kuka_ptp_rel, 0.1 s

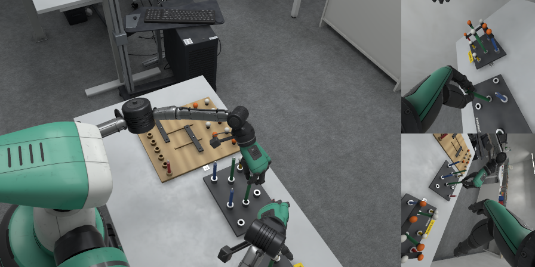R joints -1 114 39 103 121 -64 -57, 540 -309 329, 46 -27 -84, 31 94 -13, 96, tips 15 -12 123, 21 106 124, 4 106 125, -13 107 122, -28 104 102. L joints 102 11 -70 59 98 -74 -35, 621 -62 171, 0 0 -100, -17 99 0, 2, tips 15 -37 124, 24 -52 125, 6 -56 125, -10 -43 56, -21 -40 52. Torso joints 150. Base. Camera 180 -571 1211, 29 56 -78, 89 -45 1

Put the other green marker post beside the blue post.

L: GRIP(0.0)
